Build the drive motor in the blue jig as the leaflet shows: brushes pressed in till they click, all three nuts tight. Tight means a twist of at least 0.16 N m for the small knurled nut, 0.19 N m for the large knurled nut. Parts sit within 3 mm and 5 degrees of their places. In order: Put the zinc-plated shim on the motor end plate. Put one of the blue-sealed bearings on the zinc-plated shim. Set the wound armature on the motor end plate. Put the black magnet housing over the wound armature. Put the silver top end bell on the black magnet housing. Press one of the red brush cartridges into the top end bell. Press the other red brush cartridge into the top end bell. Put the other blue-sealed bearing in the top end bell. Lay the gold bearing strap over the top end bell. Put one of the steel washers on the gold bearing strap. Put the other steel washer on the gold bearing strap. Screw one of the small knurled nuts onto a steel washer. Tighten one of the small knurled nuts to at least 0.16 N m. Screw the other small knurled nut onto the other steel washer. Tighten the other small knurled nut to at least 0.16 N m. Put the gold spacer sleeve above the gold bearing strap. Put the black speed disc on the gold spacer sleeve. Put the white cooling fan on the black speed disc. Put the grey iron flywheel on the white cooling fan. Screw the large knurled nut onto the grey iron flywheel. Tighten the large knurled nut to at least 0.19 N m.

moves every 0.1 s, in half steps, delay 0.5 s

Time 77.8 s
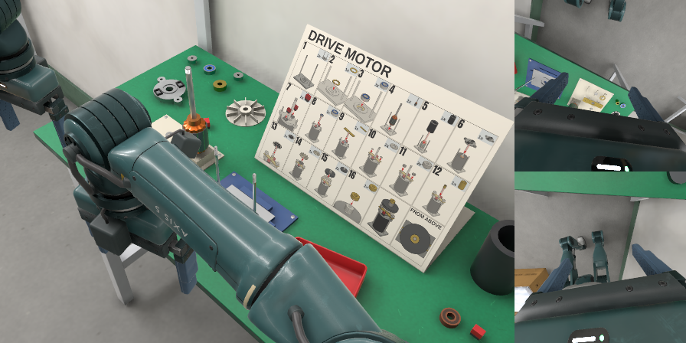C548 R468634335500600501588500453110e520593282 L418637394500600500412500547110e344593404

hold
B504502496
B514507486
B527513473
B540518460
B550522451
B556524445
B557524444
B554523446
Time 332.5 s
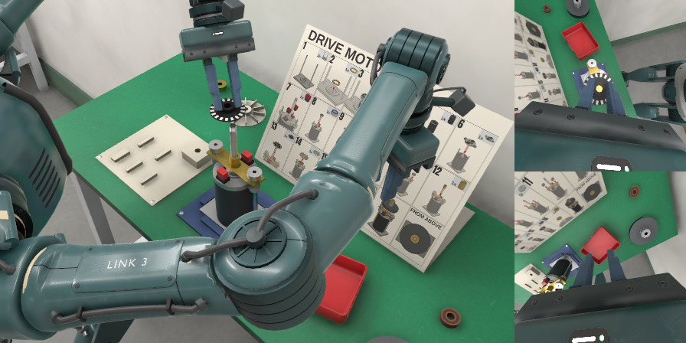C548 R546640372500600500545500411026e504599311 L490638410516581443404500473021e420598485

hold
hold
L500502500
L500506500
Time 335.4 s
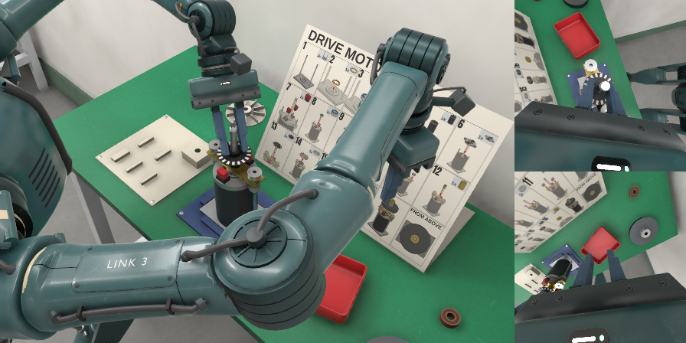C548 R546640372500600500545500411026e504599311 L492656405516582445404501473021e426603483

hold
hold
L500496502
L499488506
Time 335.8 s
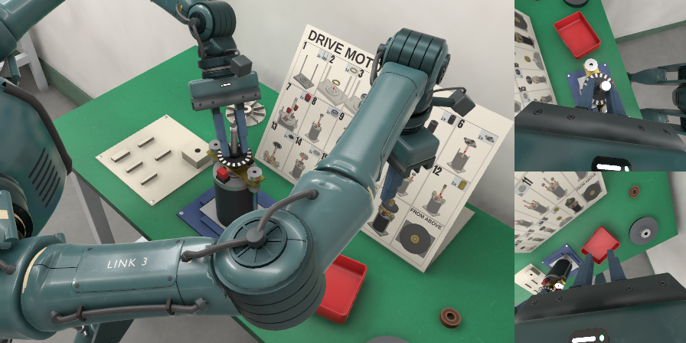C548 R546641372500600500545500411026e504599311 L492656405516582445404501472022e426603483

L498482520500498500500
L498484540500494500500
L502496562502488500540
L506510582502480502540
L509520594502476502540
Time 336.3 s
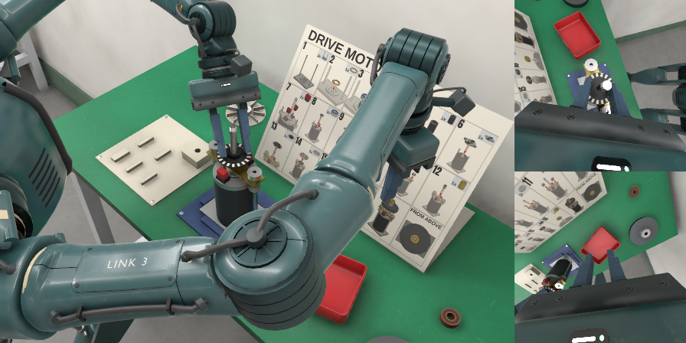C548 R546641372500600500545500411026e504599311 L492656405516582445404501472031e425603483

L510528603502474502540e452508527
L510536603502474502540
L511540605502474502540
L510546603502474502540
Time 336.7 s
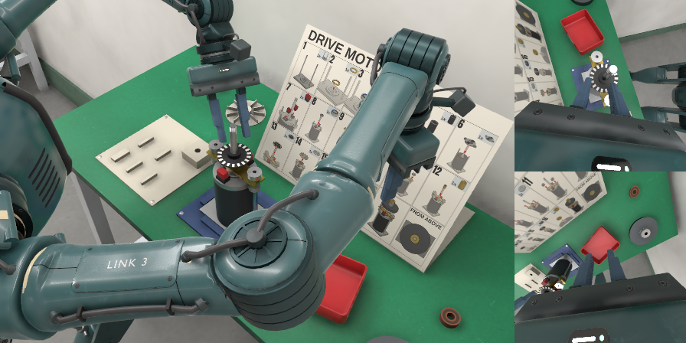C548 R546640372500600500545500411026e504599311 L492654415520582447406501467036e419603488

L510550603504474502533
L510554599504474502500
L510558598502474502500
L510562596502476502500
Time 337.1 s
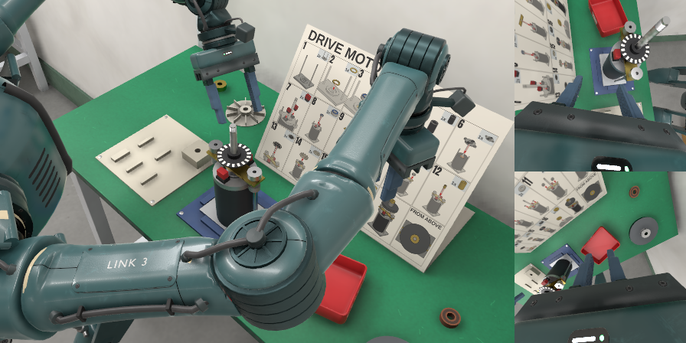C548 R546641372500600500545500411026e504599311 L494660436528583453414500450072e409607493

L510564596502476502500
L509564592502476502500e500524502
L509564586502478502500e506520499
L507554566502484502500
